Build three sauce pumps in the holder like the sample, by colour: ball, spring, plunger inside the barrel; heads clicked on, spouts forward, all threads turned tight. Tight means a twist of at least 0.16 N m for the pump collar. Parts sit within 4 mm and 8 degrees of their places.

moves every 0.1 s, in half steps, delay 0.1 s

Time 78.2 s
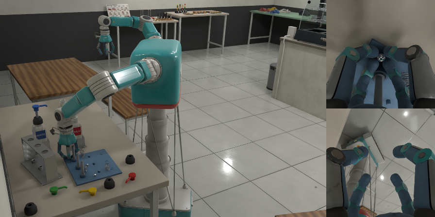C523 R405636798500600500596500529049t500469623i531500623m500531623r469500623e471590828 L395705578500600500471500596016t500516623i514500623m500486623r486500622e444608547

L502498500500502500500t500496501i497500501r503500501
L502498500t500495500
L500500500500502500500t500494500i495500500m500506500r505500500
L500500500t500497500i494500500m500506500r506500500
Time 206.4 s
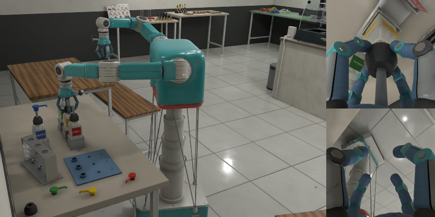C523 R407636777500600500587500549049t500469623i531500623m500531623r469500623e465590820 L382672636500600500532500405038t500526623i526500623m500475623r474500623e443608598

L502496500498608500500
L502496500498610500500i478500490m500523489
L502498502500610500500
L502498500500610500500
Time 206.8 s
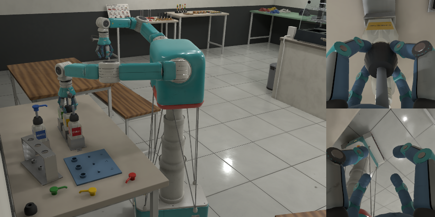C523 R407636777500600500587500549049t500469623i531500623m500531623r469500623e465590820 L382671636500600500457500410038t500526623i526500623m500475623r474500623e443609598

L502498500500610500500
L502496500500610500500
L502496500500610500500
L502496500498612500500
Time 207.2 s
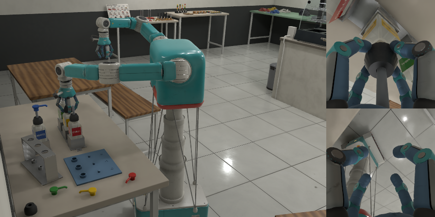C523 R407636777500600500587500549049t500469623i531500623m500531623r469500623e465590820 L382672636499600500405500468038t500526623i526500623m500475623r474500623e443610597

L500498502500614500500t500483492m500521490
L499498504500614500500
L500498502500614500500i475501489r519501491
L502498502500614500500
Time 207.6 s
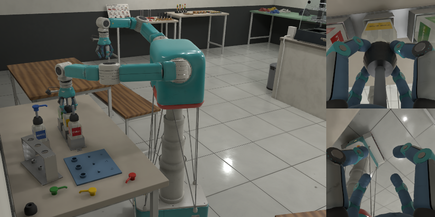C523 R407636777500600500587500549049t500469623i531500623m500531623r469500623e465590820 L382672636499600500412499547037t500526623i527500623m500475623r476500622e443611597

L500498500500604500500t500486494i475500489m501523490
L502498502500586500500
L500498500500554500500m501524489
L500498502500524500500i475500489m501525489
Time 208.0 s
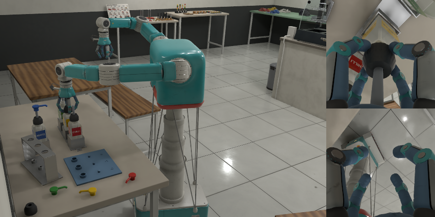C523 R407636777500600500587500549049t500469623i531500623m500531623r469500623e465590820 L382672636499600500464500593037t500524622i527500623m500473623r476500622e443611597

L502498502m501525489r520500491
Li476500489m502525489
Lt500489495i480500491m501521491r518500492
L502498502500508500500t500495498i491500497m501509497r508500497
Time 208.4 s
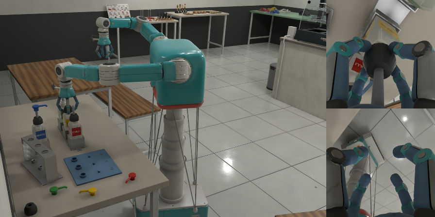C523 R407636777500600500587500549049t500469623i531500623m500531623r469500623e465590820 L382672636499600500472500596038t500524622i526500623m500473623r475500622e443611597

Lt500501500i501500500m500499500r499500500
Lt500502500i502500500m500498500r498500500
L502496500t500503500i503500500m500498500r497500500
L502488498500500500500t500504500i503500500m500497500r496500500
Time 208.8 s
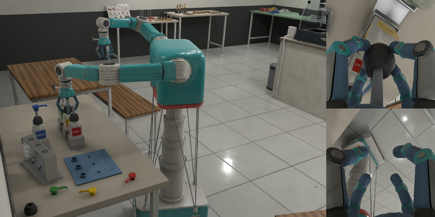C523 R407636777500600500587500549049t500469623i531500623m500531623r469500623e465590820 L382672636500600500474500597042t500526622i529500623m500471623r474500622e443611598

L500474498i503500500
L500450500
L502426500
L504412491t500502501i501500500r498500501
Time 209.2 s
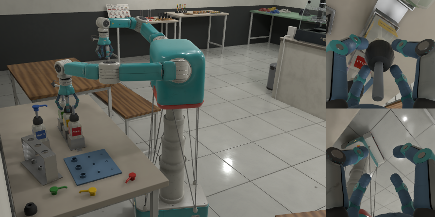C523 R407636777500600500587500549049t500469623i531500623m500531623r469500623e465590820 L382667636500600500474500597048t500529622i532500623m500468624r470500622e443609597

L506410479t500503501i501500500m500499500r498500501
L512416458r498500501
L519426434t500502501i501500500r498500500
L522436419t500502500
